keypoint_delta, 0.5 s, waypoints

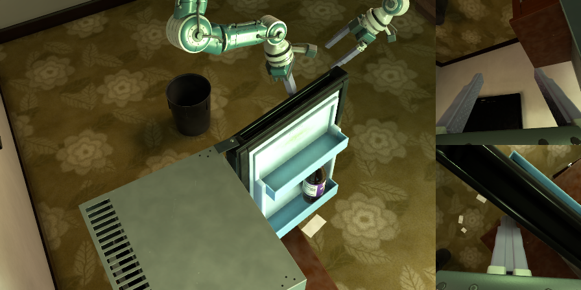R 145 1045 966, 29 95 -9, -32 0 -95, 0. L 277 1087 1170, -66 75 -1, 6 4 -100, 80. Camera 1507, -5 79 61, 100 6 0

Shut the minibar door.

R559501419506498482492497479 L500500500500500500500500500
